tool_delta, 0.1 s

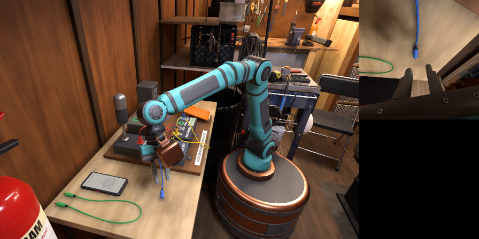R -51 522 493, 17 87 -46, 94 0 34, 28. Camera 596, 1 51 86, 100 -2 0

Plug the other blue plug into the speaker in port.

R504498510500499500500
